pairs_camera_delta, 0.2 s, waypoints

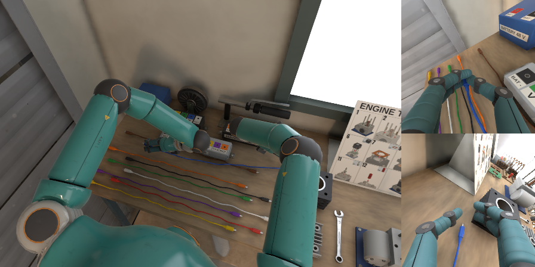R 334 77 952, 87 41 28, 8 43 -90, 20, tips 0 -19 145, 12 18 147, -12 18 147. L -188 36 988, -78 5 62, 58 -30 76, 0, tips 0 5 142, 12 -1 144, -12 -15 148. Base. Camera 1685, -2 -61 -79

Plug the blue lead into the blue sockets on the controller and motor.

R: position x=-1 y=+4 z=+5 rotation rx=+0.0 ry=-0.1 rz=+0.0 grip=+1 thumb thumb_x=+0 thumb_y=-1 thumb_z=+0 index index_x=+0 index_y=+0 index_z=+0 middle middle_x=+0 middle_y=+0 middle_z=+0 | L: position x=-4 y=+1 z=+0 rotation rx=-0.2 ry=-0.2 rz=-0.1 thumb thumb_x=+0 thumb_y=-7 thumb_z=-3 index index_x=+0 index_y=+4 index_z=-2 middle middle_x=+0 middle_y=+15 middle_z=-6 | base forward=+0 left=+0 turn_left=+0.0
